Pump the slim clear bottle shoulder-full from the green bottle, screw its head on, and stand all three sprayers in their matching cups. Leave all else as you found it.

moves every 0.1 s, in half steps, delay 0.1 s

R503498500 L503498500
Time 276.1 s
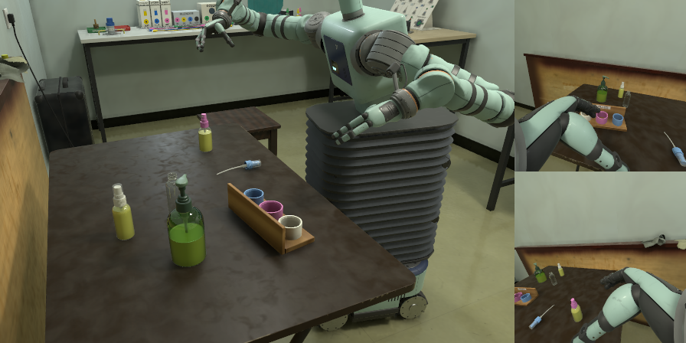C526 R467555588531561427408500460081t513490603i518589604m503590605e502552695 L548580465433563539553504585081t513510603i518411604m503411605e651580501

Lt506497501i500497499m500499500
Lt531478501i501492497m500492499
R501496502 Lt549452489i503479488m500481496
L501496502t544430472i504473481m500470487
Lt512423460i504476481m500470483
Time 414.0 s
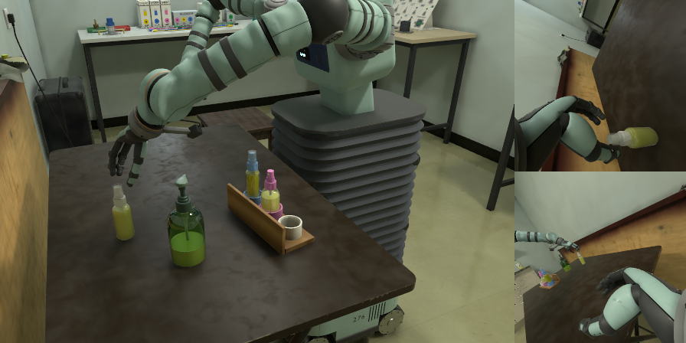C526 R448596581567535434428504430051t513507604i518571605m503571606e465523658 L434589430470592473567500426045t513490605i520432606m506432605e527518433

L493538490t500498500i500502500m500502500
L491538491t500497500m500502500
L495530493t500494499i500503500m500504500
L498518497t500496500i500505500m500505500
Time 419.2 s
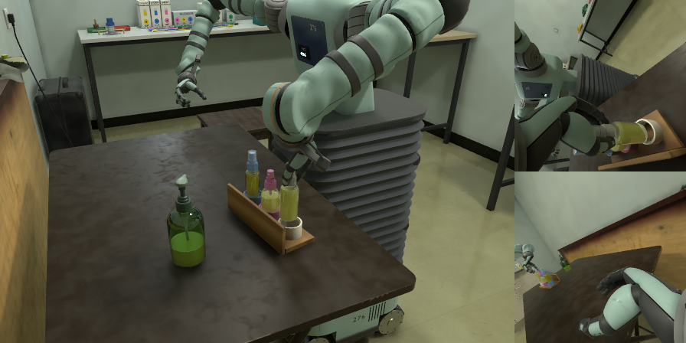C526 R448596581566535434428504430051t513507604i518571605m503571606e465523657 L515587424469593520446500416017t513476604i520447605m505447605e571512425

hold
Lt500488497i498507498
hold
hold
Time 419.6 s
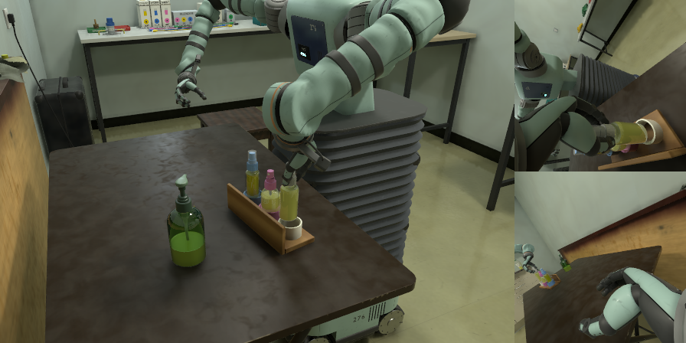C526 R448596581567535434428504430051t513507604i518571605m503571606e465523657 L515587424469593520446500416017t513477604i520447605m505447605e571512425

hold
L505506504496500498500
L506516505494500495500
L505520504
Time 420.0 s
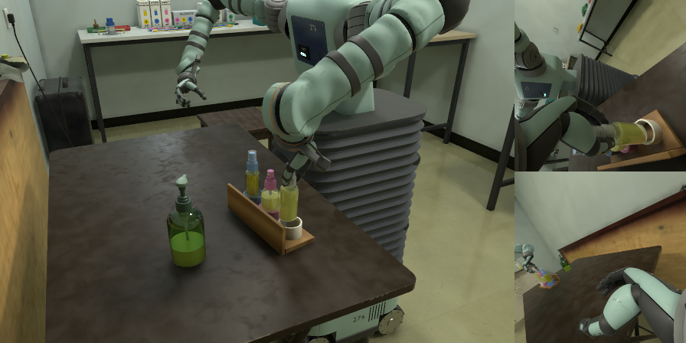C526 R448596581566535434428504430051t513507604i518571605m503571606e465523657 L515589424471594519446500416017t512477605i519447605m505447605e570512425

L503522500
L501522502
L501520502
L503516500
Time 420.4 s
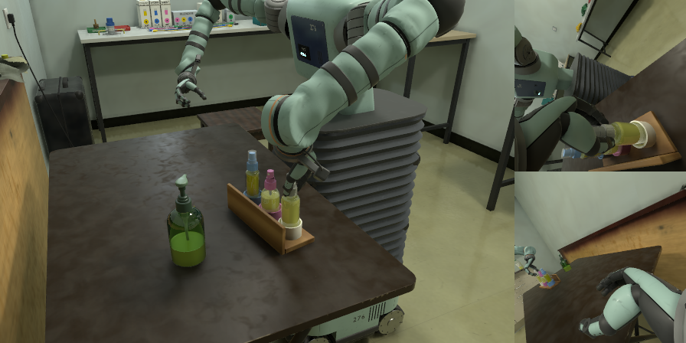C526 R448596581567535434428504430051t513507604i518571605m503571606e465523657 L516594424472594518446500416017t512477605i519447605m505447605e568513424

L501510502
L501504502
hold
hold
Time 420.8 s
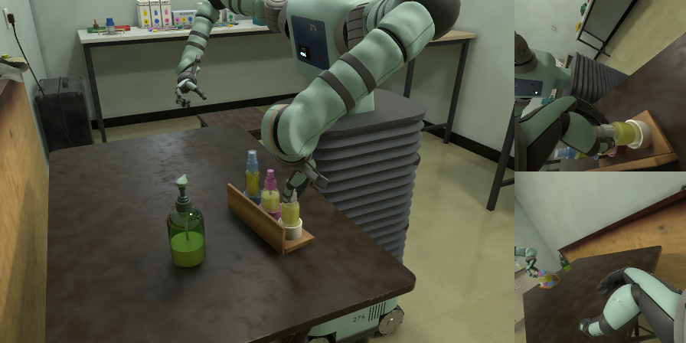C526 R448596581566535434428504430051t513507604i518571605m503571606e465523657 L516597424472594518446500416017t512477605i519447605m505447605e567514424

Lt501494499i500503499m500503499
Lt500499500i500499500m500501500
Lt500501500m500499500
Lt500501500i500498500m500498500
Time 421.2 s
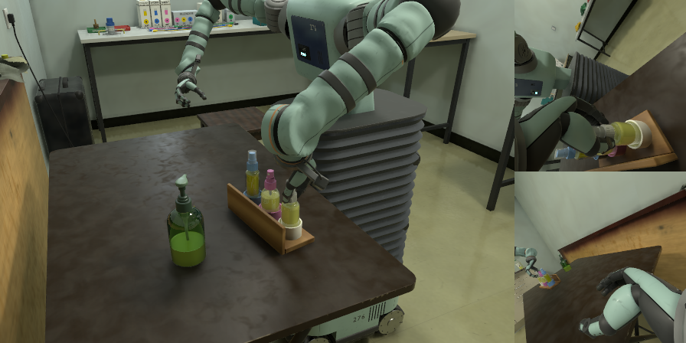C526 R448596581566535434428504430051t513507604i518571605m503571606e465523657 L516597424472594518446500416019t512478605i520446605m505447605e567514424

Lt500502500i500498500m500497500
Lt500502500i500497500m500497500
Lt500508500i500491500m500491500
Lt501511500i500488500m500488500
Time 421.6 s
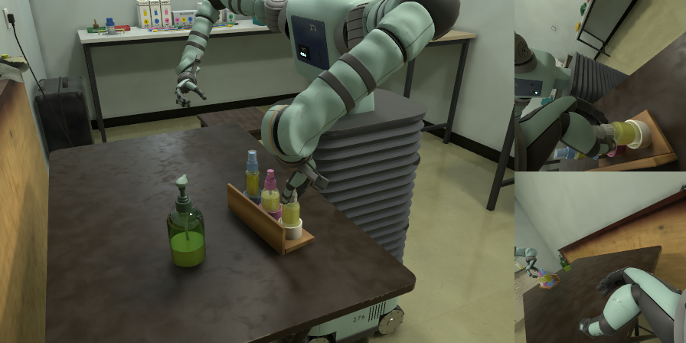C526 R448596581567535434428504430051t513507604i518571605m503571606e465523657 L516597424472594518446500416024t512480605i520443605m505444605e567514424

Lm500489500
Lt501505500
hold
hold
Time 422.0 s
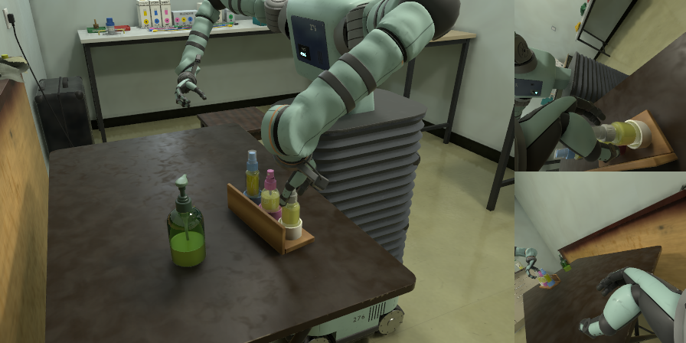C526 R448596581566535434428504430051t513507604i518571605m503571606e465523657 L516597424472594518446500416044t513489605i520433605m505433605e567514424

hold
hold
hold
hold
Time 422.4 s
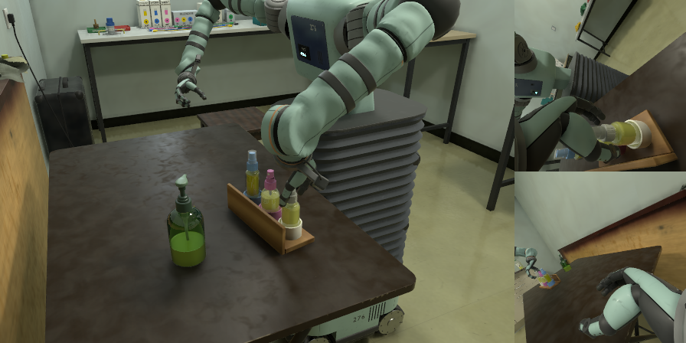C526 R448596581567535434428504430051t513507604i518571605m503571606e465523657 L516597424472594518446500416045t513490605i520432605m505432605e567514424

L503490500
L504474502
L508456504
L517438507
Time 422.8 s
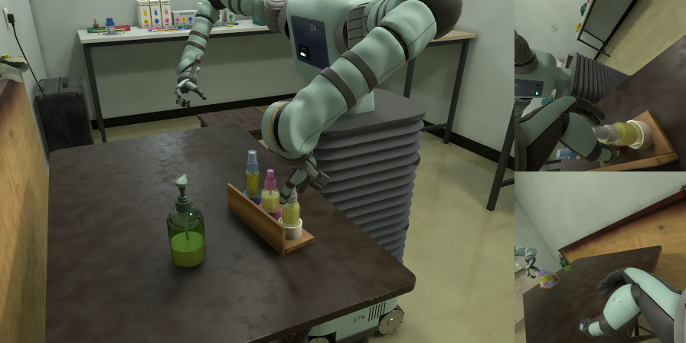C526 R448596581567535434428504430051t513507604i518571605m503571606e465523657 L516593424472594518446499416045t513490605i520432605m505432605e570513424

L534434510
L554442514
L569454518
L578464521
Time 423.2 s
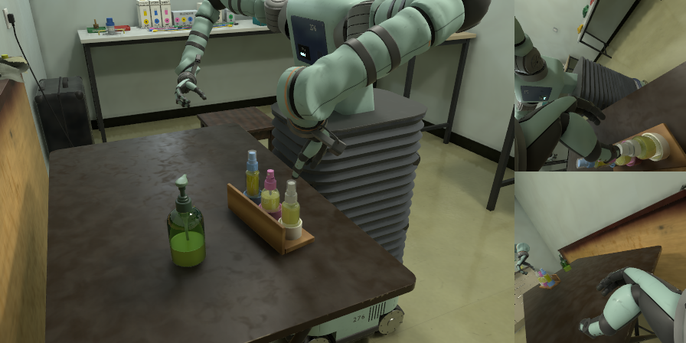C526 R448596581567535434428504430051t513507604i518571605m503571606e465523657 L525581427471594517446499416045t513490605i520432605m505432605e587512428

L571474518
L554482514
L531488510500500497500
L512494504
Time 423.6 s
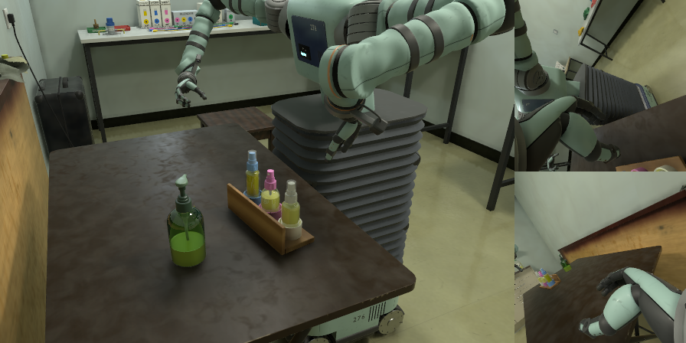C526 R448596581566535434428504430051t513507604i518571605m503571606e465523657 L538576430471594517446499416045t513490605i520432605m505432605e599513433

hold
hold
hold
hold
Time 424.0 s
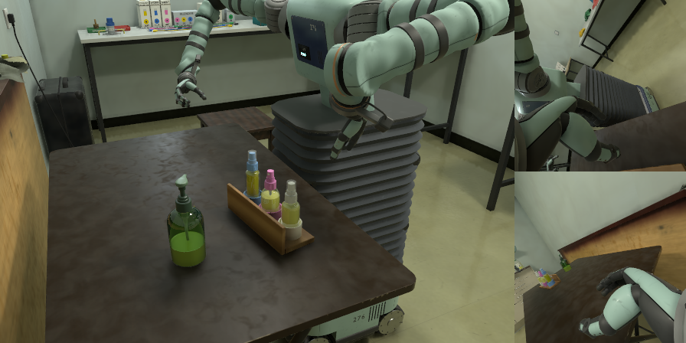C526 R448596581567535434428504430051t513507604i518571605m503571606e465523657 L539576430472594517446500416045t513490605i520432605m505432605e599513433

hold
hold
hold
hold
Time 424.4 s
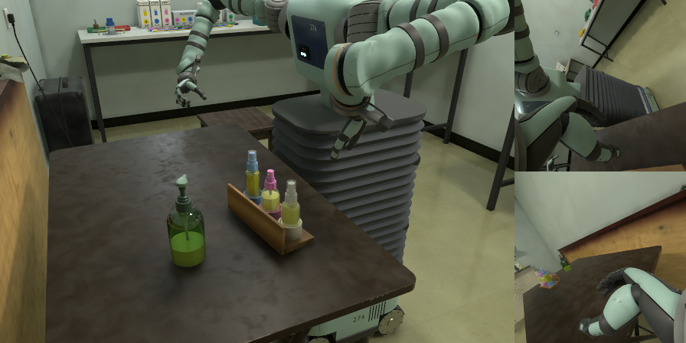C526 R448596581566535434428504430051t513507604i518571605m503571606e465523657 L539576430472594517446500416045t513490605i520432605m505432605e599513433

hold
hold
hold
hold
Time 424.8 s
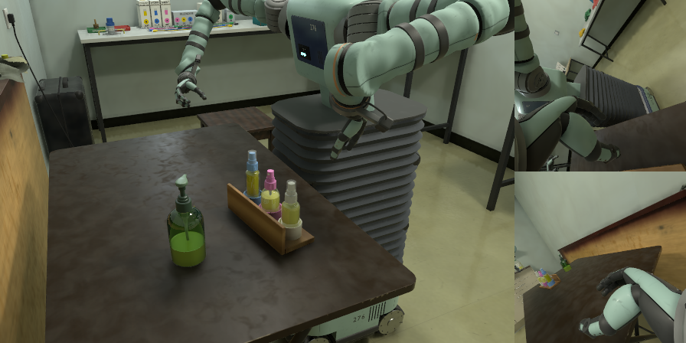C526 R448596581567535434428504430051t513507604i518571605m503571606e465523657 L539576430472594517446500416045t513490605i520432605m505432605e599513433

hold
hold
hold
hold
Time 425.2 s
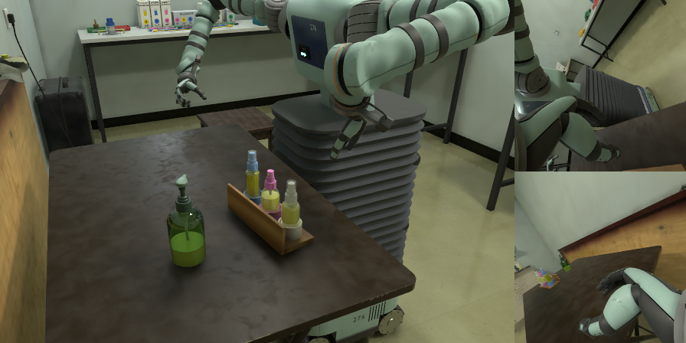C526 R448596581566535434428504430051t513507604i518571605m503571606e465523657 L539576430472594517446500416045t513490605i520432605m505432605e599513433

done
